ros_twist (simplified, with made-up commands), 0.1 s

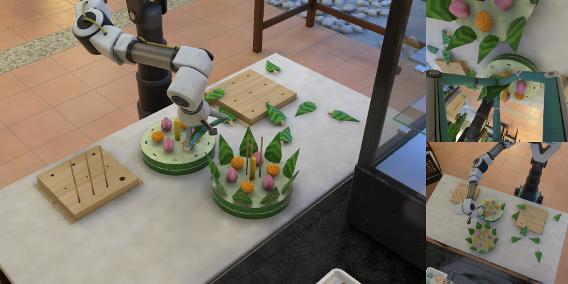R 605 -265 127, -33 40 -86, -58 -80 -15, 10, tips 0 -10 166, 9 4 166, -12 6 167. Base. Camera 1545 -1032 1056, -59 51 -62, 66 75 -1

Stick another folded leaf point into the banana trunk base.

twist: {linear: {x: -0.001, y: 0.000, z: -0.084}, angular: {x: 0.00, y: 0.00, z: 0.00}}
gripper: {position: 0.000}
thumb: {thumb_x: 0.000, thumb_y: 0.000, thumb_z: 0.000}
index: {index_x: 0.000, index_y: 0.000, index_z: 0.000}
middle: {middle_x: 0.000, middle_y: 0.000, middle_z: 0.000}
cmd_vel: {linear: {x: 0.000, y: 0.000}, angular: {z: 0.00}}
